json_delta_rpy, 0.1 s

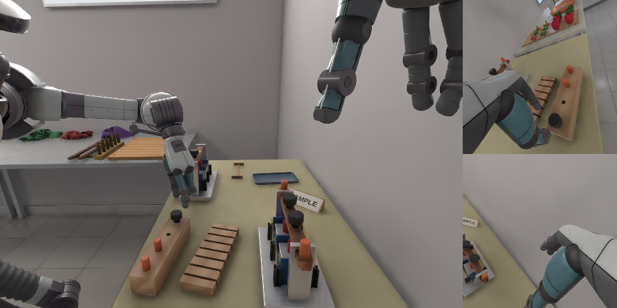R 680 -611 431, 0 0 -100, 100 0 0, 119, tips 21 -14 152, 30 130 154, 6 130 155. L 537 -155 124, 0 0 -100, -19 98 0, 27, tips 21 -25 153, 22 -91 155, 9 -54 92. Base. Camera 446 -784 461, 35 88 -32, 93 -37 -2

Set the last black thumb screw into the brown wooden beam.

{"left": {"position": {"x": -2.0, "y": -0.8, "z": -3.0}}}
